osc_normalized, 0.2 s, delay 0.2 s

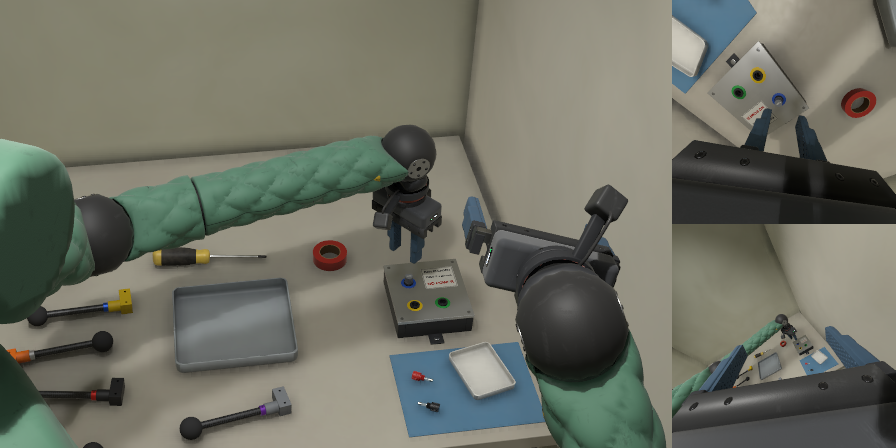R 602 -175 644, 72 62 -31, 58 -79 -22, 110. L 963 236 115, 5 0 -100, 3 100 0, 35. Camera -128 -553 1340, 57 49 -66, 66 -75 1

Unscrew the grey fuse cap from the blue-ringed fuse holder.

[-0.002, -0.001, 0.001, 0.000, 0.000, 0.000, -1.00, 0.005, -0.009, -0.041, -0.010, 0.004, -0.045, 0.37]
